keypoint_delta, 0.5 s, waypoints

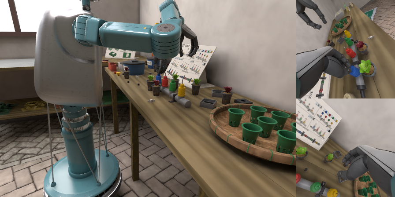R 187 85 880, 0 100 0, 98 0 20, 30, tips 15 24 125, 23 69 126, 6 69 125. L 66 205 1041, -6 100 1, -68 -5 74, 1, tips 16 -40 123, 23 -55 125, 6 -58 125. Base. Camera 1078, 0 34 94, 100 -1 0

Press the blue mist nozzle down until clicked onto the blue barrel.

R501500501495501498504501500t500500500i499500500m500499500 L505517501493499499487500506t500495499i499503500m500504499 B500500500
